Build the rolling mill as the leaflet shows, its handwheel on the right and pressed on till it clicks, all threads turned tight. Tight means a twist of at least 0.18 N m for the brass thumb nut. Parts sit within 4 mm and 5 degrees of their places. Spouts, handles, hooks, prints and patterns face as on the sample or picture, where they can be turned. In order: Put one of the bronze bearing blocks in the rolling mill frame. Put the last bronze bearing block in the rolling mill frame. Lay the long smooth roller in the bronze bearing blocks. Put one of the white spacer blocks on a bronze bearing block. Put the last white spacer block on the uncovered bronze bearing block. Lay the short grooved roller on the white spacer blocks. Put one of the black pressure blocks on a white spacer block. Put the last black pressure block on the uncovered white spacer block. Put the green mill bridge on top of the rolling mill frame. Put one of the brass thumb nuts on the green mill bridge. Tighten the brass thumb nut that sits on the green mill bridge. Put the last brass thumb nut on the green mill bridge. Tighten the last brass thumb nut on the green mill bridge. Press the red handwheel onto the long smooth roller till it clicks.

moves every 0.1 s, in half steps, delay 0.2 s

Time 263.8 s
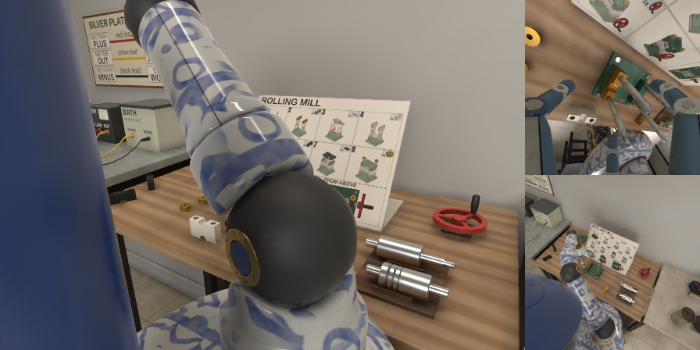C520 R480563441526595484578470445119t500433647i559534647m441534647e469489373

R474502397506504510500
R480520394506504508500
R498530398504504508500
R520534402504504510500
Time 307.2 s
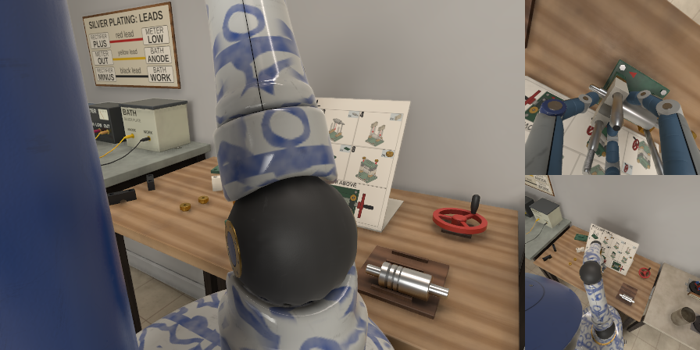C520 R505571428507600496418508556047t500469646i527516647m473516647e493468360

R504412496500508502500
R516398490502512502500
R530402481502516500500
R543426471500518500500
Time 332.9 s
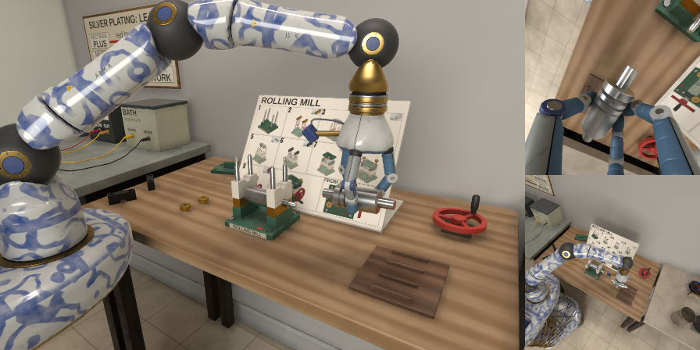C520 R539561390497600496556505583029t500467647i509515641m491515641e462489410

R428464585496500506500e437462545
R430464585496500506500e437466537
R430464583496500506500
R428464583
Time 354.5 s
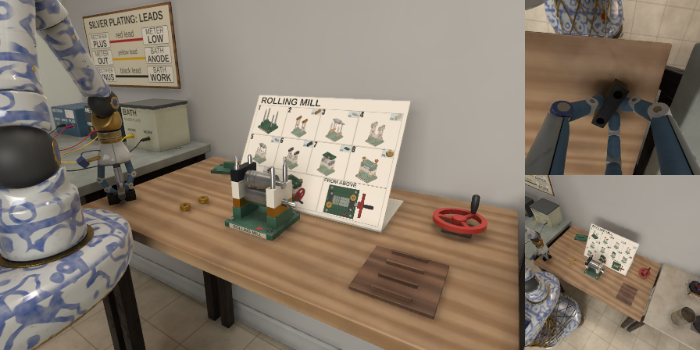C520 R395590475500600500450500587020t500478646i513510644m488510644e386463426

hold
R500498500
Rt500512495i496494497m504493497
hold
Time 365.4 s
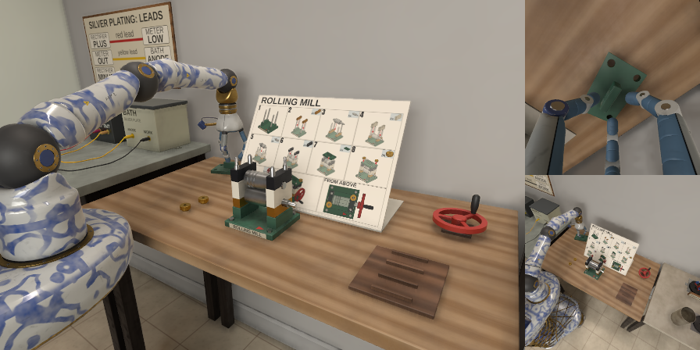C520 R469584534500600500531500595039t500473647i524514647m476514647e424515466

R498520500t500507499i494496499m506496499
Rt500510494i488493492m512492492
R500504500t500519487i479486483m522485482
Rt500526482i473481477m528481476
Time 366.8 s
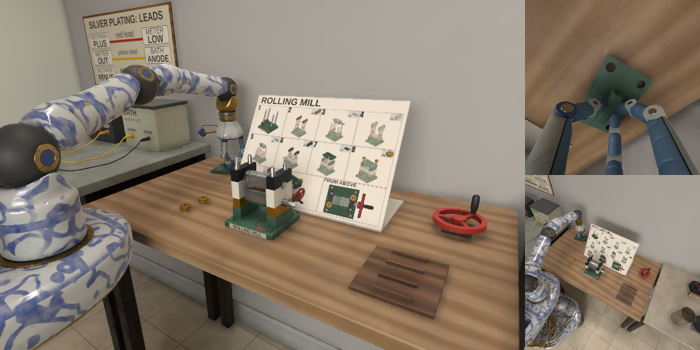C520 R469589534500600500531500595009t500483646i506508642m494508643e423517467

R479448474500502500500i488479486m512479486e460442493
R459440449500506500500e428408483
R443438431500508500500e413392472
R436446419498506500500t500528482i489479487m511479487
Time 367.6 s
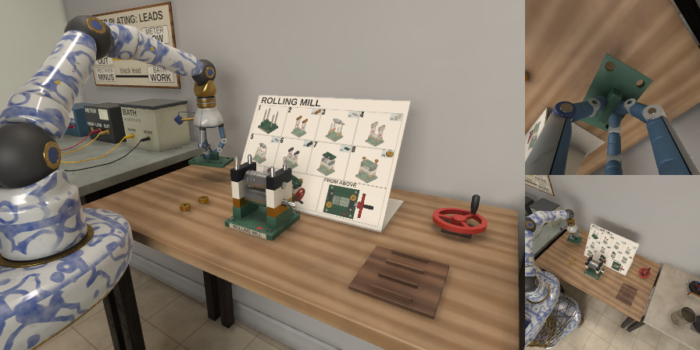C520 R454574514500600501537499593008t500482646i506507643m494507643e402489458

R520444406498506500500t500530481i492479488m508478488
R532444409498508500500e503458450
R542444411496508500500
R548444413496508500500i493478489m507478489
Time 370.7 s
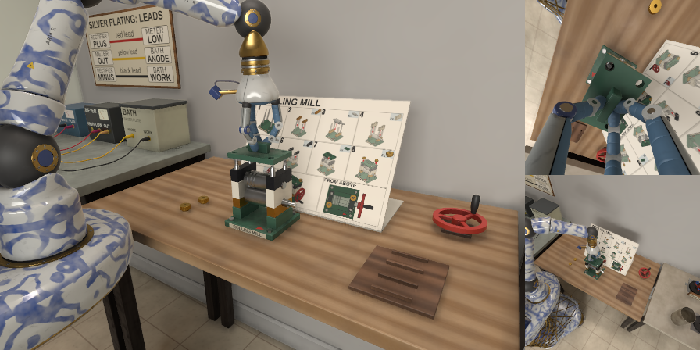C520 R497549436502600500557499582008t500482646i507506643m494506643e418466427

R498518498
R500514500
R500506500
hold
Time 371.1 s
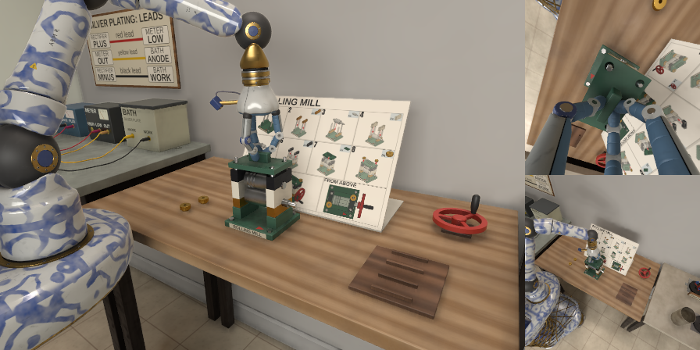C520 R497554436502600500557499582008t500482646i507506643m494506643e419467428

R498494500
hold
R498500500t500525485i493486493m506486493
Rt500509496i498495498m502495498
Rt500499500i501500500m499500500
Rt500499500m499500500
Rt500499500i502500500m498500500
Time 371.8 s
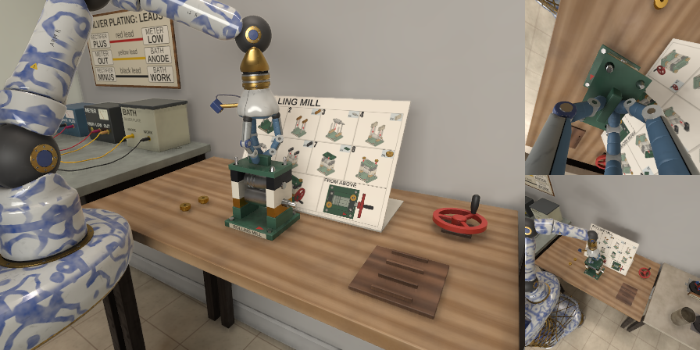C520 R497555436502600500557499582009t500482646i506507643m494507644e419467429

Rt500498500i503500500m498500500
Rt500495500i508503501m492503501
Rt500492500i514505502m485505502
Rt500495500i514505502m485505502
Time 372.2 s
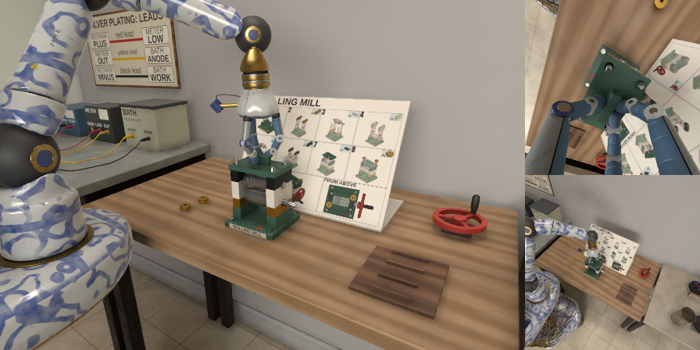C520 R497555437502600500557499582015t500478647i509508644m492509644e419467429

Rt500499500i509503502m491503502
Ri503501501m497501501
hold
hold
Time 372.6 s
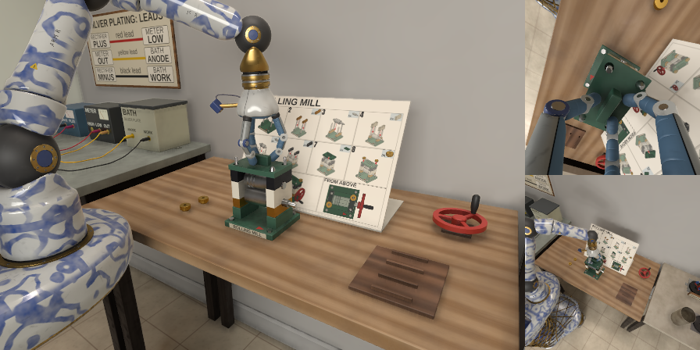C520 R497555436502600500557499582038t500473647i523513646m477513646e419467429

R500482500t500497500i503502500m497502500
R498464500t500494500i506503500m495503500
R488440504500496500500m495503500
R472430513500494500500
R442464523500494502500e451476471
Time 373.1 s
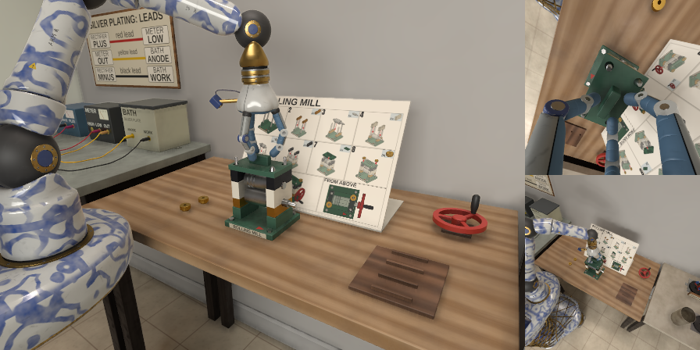C520 R497551436502600500557499582043t500470647i525514646m475515646e418466428

R417512532498492502500e445478471
R409546536498492502500e449482471
R413560532500494502500
R417568532500496502500
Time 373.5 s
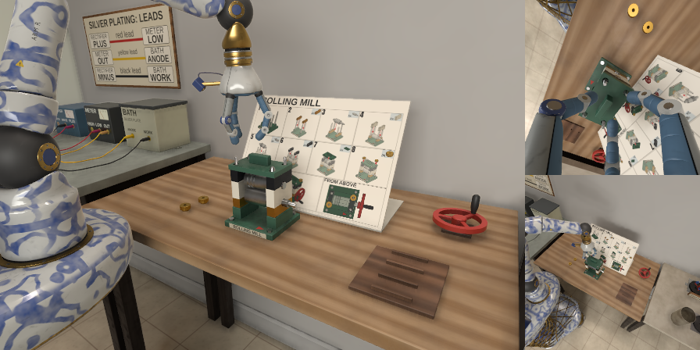C520 R486545441502600500553499585049t500467647i528516646m472516646e409461421

R417568532500496502500
R417568532500494502500
R419566530500494502500
R421572530502496502500e478506520
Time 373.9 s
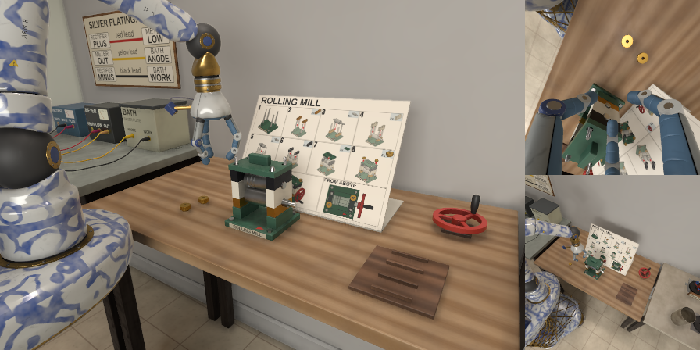C520 R467558448501600499550500587050t500467647i528516646m472516646e402459416

R427574527502496502500
R442574521500494500500
R460568515
R478550508502498502500
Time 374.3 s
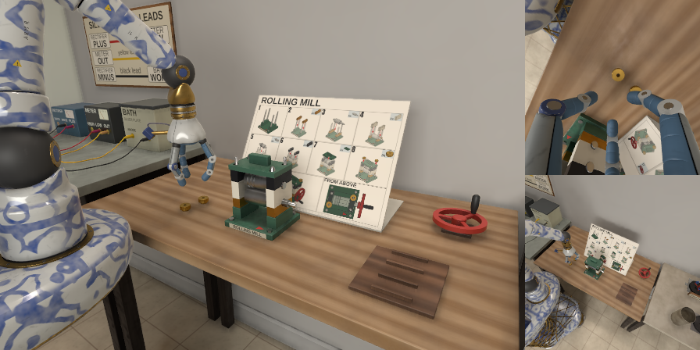C520 R451574454500600500546500589050t500467647i528516646m472516646e397460420

R492532502
R500516498
hold
R500498500500500500500
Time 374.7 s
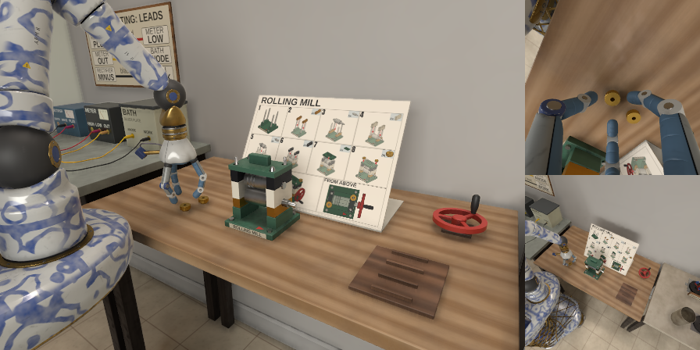C520 R445585456500600500545500589050t500467647i528516646m472516646e397463428

hold
hold
R502500500
hold
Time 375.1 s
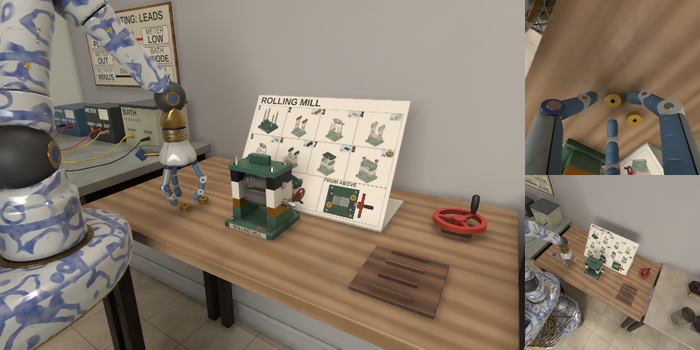C520 R445586456500600500544500590050t500467647i528516646m472516646e397464428

hold
hold
R500512500
R500526502
R502530502
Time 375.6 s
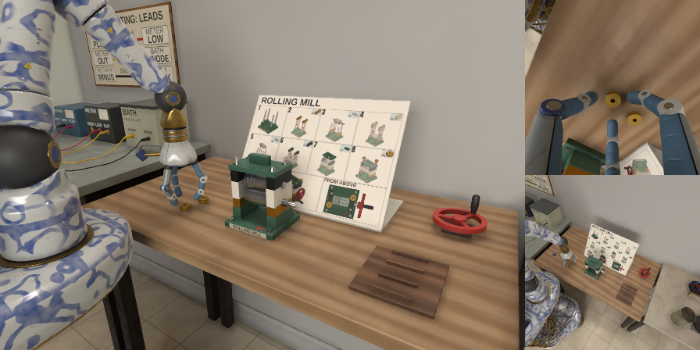C520 R445586456500600500544500590050t500467647i528516646m472516646e398464428

R502526500
R500514498
hold
hold
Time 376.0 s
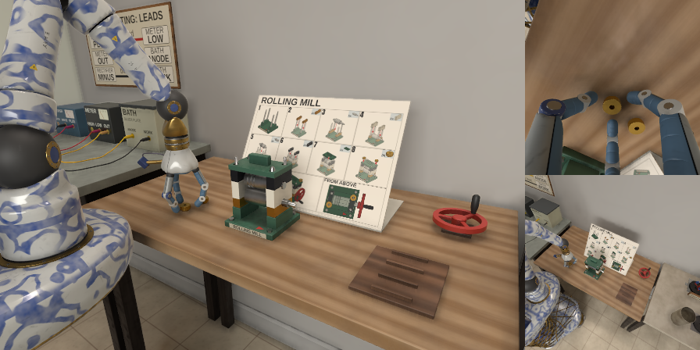C520 R445592456500600500544500590050t500467647i528516646m472516646e400466433

hold
Rt500503500i498499500m502499500
Rt500509500i493496500m507496500
Rt500512500i490495500m510494500
Rt500512500i490495500m510494500
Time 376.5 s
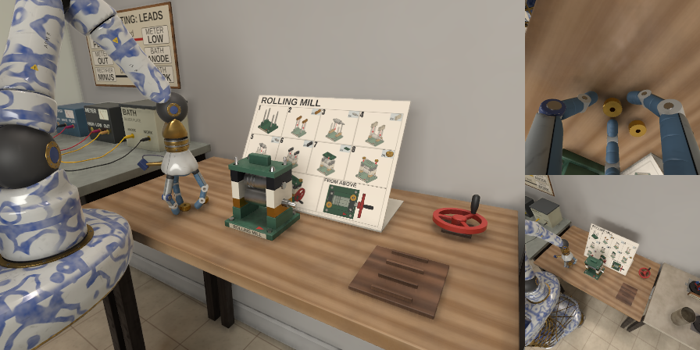C520 R445592456500600500544500590049t500468647i528516646m472516646e400466433

Rt500506500i491495500m509495500
Rt500505500i496498500m505497500
Rt500503499i498499499m503498499
Rt500508496i492496495m509495495
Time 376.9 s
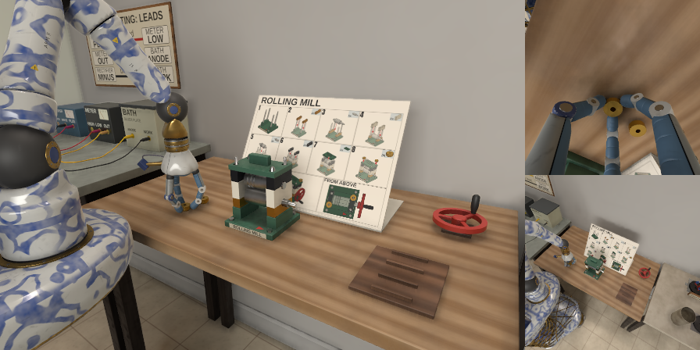C520 R445592456500600500544500590026t500480647i518511647m482511647e400466433

Rt500513494i486492492m515491491
Rt500514493i484491491m516490490
Rt500513494
Rm515490492
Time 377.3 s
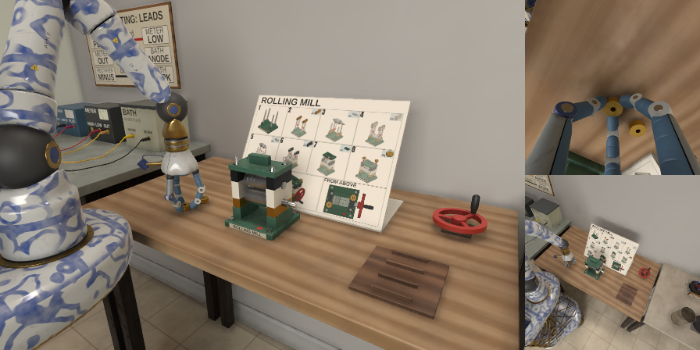C520 R445592456500600500544500590023t500482646i517510646m483510647e400466433

hold
hold
R500486500
R502466500500494500500
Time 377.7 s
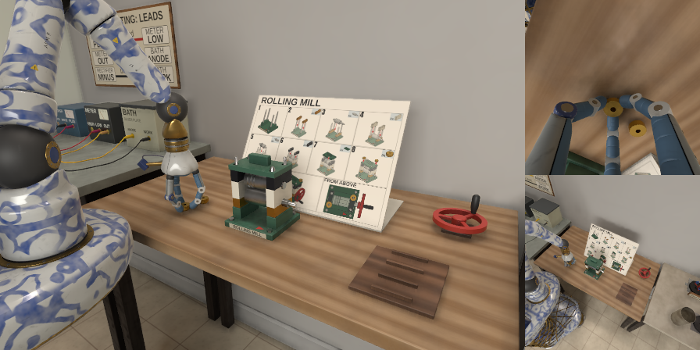C520 R445592456500600500544500590022t500482646i517510646m483510646e400466433

R512442498500474498500
R528422497500454498500e497472442
R546416493500442498500e509476444
R562420489500438498500
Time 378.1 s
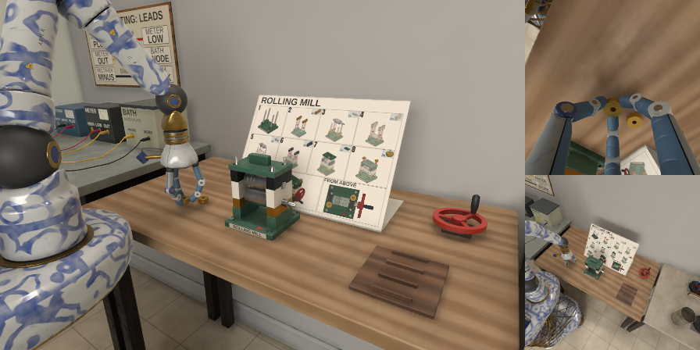C520 R446586456500600500537500593022t500482646i517510646m483510646e399463427

R576428484498436498500
R582432484498438498500
R584434480498438498500
R582436474500436498500
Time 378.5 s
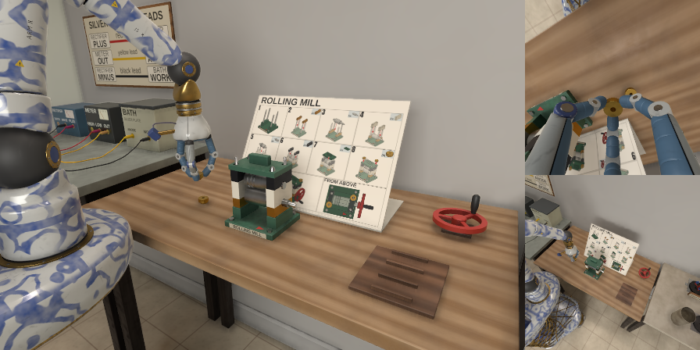C520 R459569454502600501494499600022t500482646i517510646m483510646e402459417

R575438464498434498500
R565440453498436496500
R543452445498442496500
R525466443498452498500i484493492m514489491
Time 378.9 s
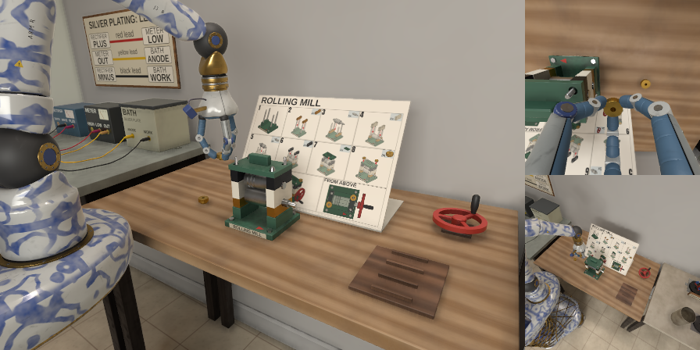C520 R476555448502600501449500586022t500482646i517510646m483510646e408459414

R511490462500468498500
R506506482500480498500
hold
hold
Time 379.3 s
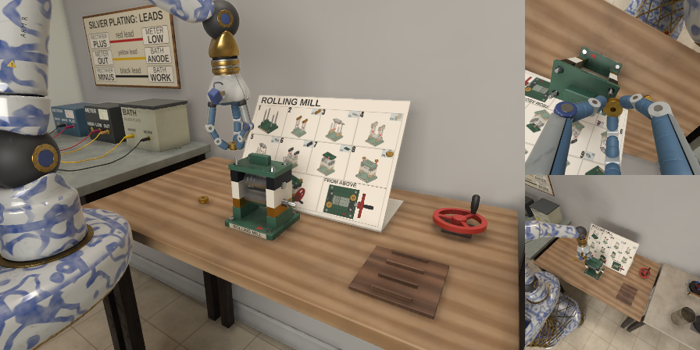C520 R483547438504600502423502563022t500482646i517510646m483510646e410457408

R500500500
Ri486491493m516490492
hold
hold
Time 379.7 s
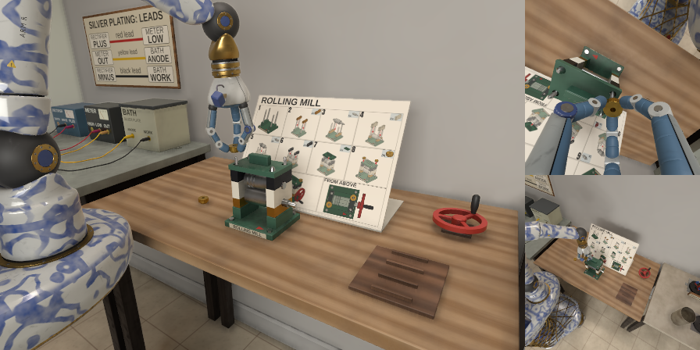C520 R483548437504600501420502560022t500482646i516510646m483509646e410457407

hold
R502504498500500502500
R502510496
R502514496500500502500
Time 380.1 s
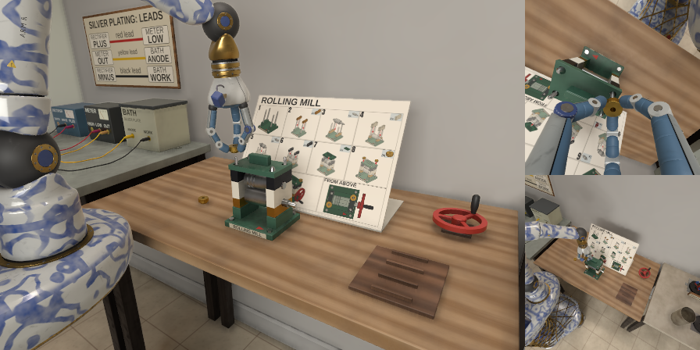C520 R483549437504600501420502560022t500482646i517510646m483510646e410457408

R502514498
R502514500
R500516500
R498514498
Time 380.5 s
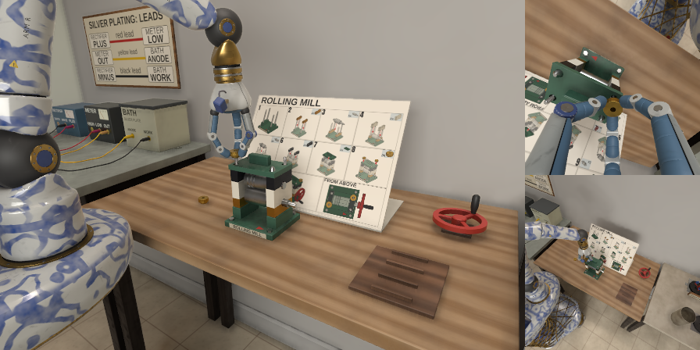C520 R483552436503600501420501560022t500482646i517510646m483510646e411458409

R500512500500502500500e500504512
R500508500500516500500e498504512
R498502500500532500500e496502508
R498502498500556500500
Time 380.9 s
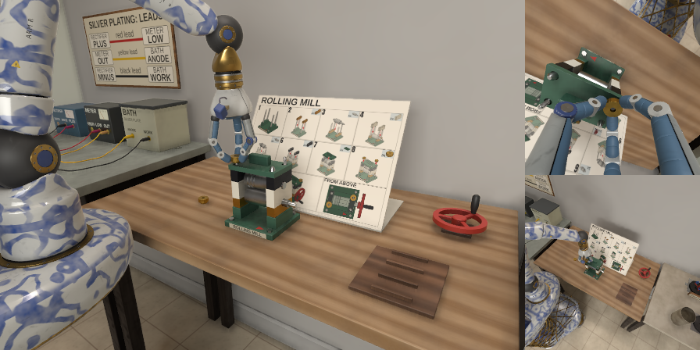C520 R483554436503600501421501562022t500482646i517510646m483510646e411458411

R500502498500576500500
R500502498500584500500
R500502498500580500500
R500502498500550500500
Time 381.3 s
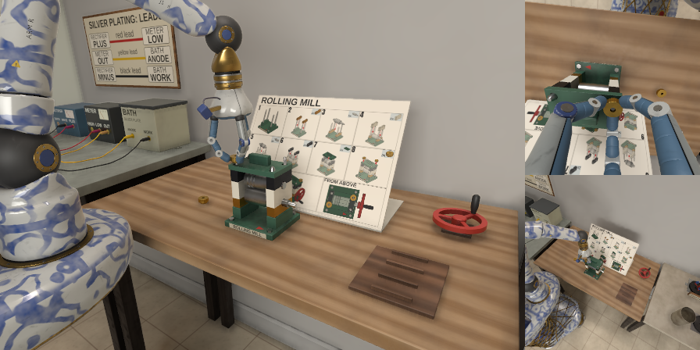C520 R483554436503600500455501590022t500482646i517510646m483510646e411459413

R500502498500520500500
hold
hold
Rt500509496i489494495m512492494
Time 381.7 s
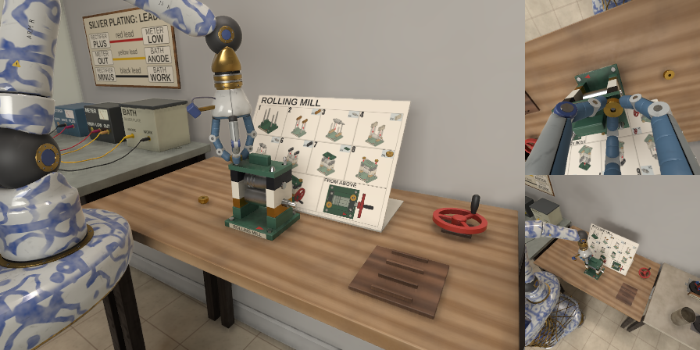C520 R483554436503600500484501599022t500482646i517510646m483510646e410459415

Rt500503498i496498498m504497498
Rt500499500i501500500m499500500
Rt500499500i501500500m499500500
Rt500498500i501501500m499500500
R500500500t500497500i502501500m498501500
Rt500493500i505502500m496502500
Ri505503500m495502499
Ri503501500m497501499
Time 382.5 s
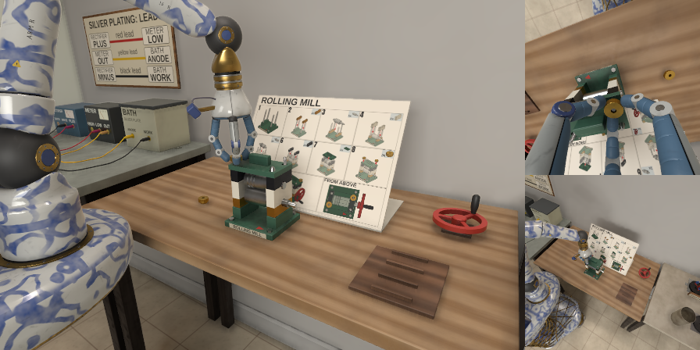C520 R483555436503600499484501599028t500480646i519512646m480512647e410459415

Rm499501500
R500498500
R500488502500500502500
R500480502500500504500
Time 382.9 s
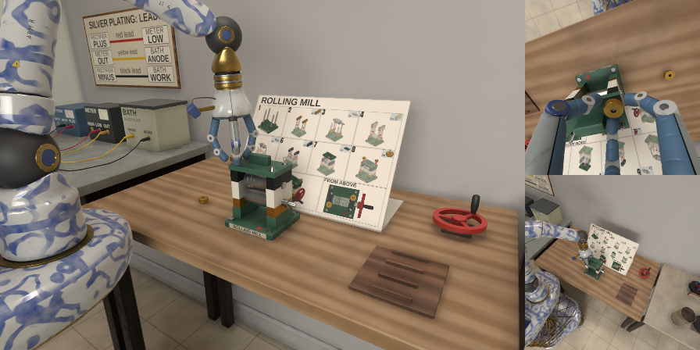C520 R483555436503600499484501599038t500474646i523513646m477514646e410459415

R500478502500500506500
R500480502e500502506
R500488502
hold
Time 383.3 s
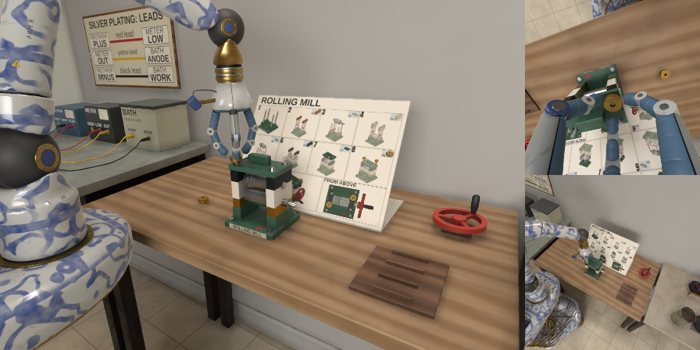C520 R483551436500600499484501599038t500474646i523513646m477514647e410459415

hold
hold
hold
R500498500500486502500t500505500i496498500m505497500
R500498500502472502500t500510500i491495500m510494500
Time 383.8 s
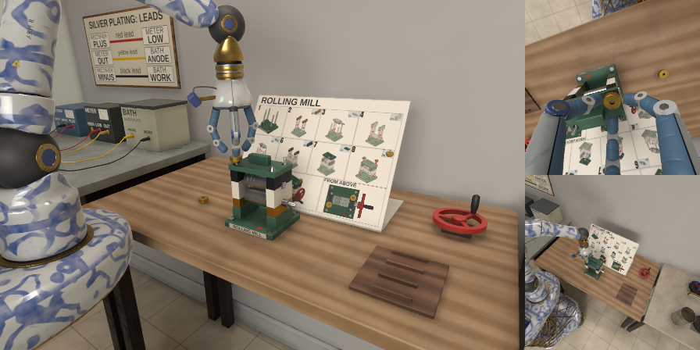C520 R483550437500600499484501599038t500474646i523513646m477514647e410459415

R500500498502468500500t500511501i491495501m510494500
R500502500500466500500t500511500i490495500m510494499
R500500500500466500500t500505500i496498500m505497500
R500500500500466500500t500504500i495497500m504497500
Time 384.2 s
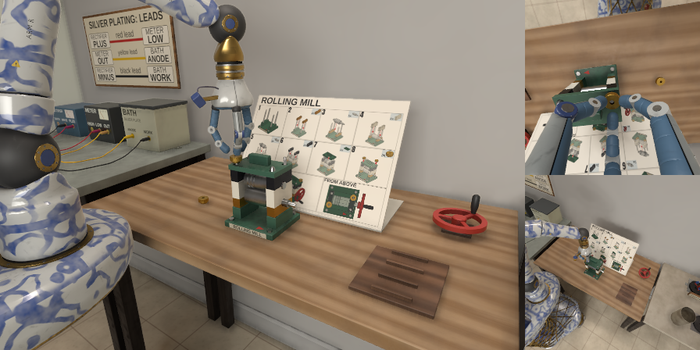C520 R483550436499600500466500594018t500484647i516509647m485509647e410459414

R500500498500466500500t500502499i497498499m503498499
R500500500500464500500t500507497i491495496m508495496
R500500502500464500500t500502499i498499499m502499499
R500500500500466500500t500504498i494497497m506497497
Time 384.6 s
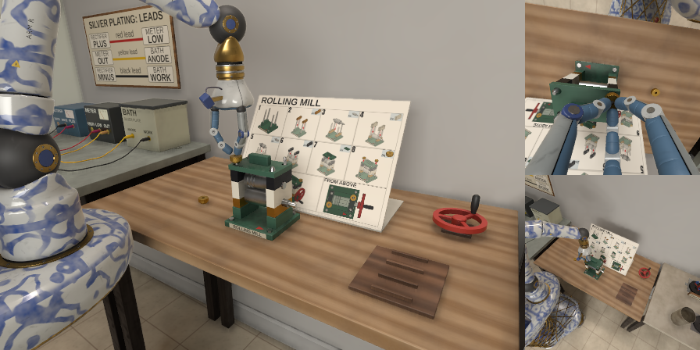C520 R483550436499600500443500582006t500490646i510506646m491505646e411459413

R500500500500466500500t500498502i501501502m498501502
R500500500500466500500t500498501
R500500500500466500500t500498501m498501501
R500500500500466500500
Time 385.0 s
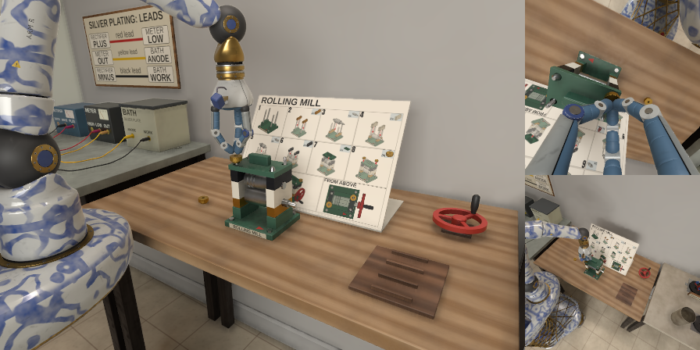C520 R483550437499600500424500565002t500491646i508505646m492504646e412459412

R500500500500464500500
R500502498500470500500
R500510500500496500500
R500518500500528500500e498504516
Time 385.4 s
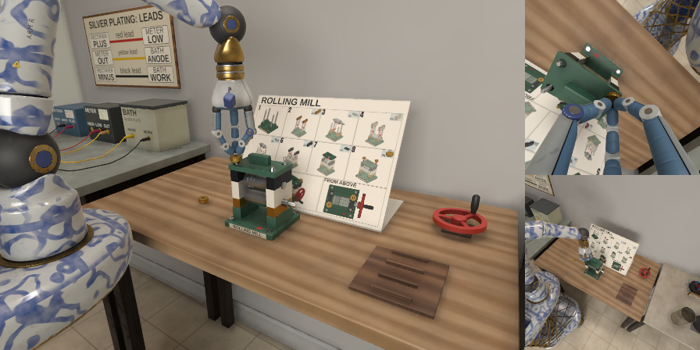C520 R483550436499600500410500543005t500490647i509505647m491505646e412458411

R500514500500568500500e496504520
R500512500500598500500e494506520
R500512500500610500500i501500500e494506520
R500512500500614500500e494508524
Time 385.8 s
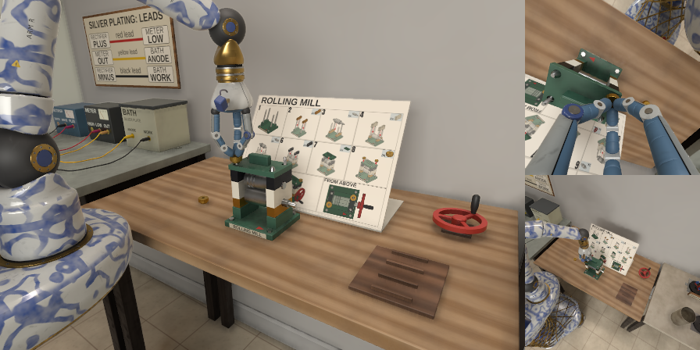C520 R483551436500600500427500568004t500490646i508505646m491505646e412459413

R500512500500614500500
R500512500498612502500
R500512500498614502500t500499501m499500501
R500512500500614500500t500501500i498498499m502498499e489514540
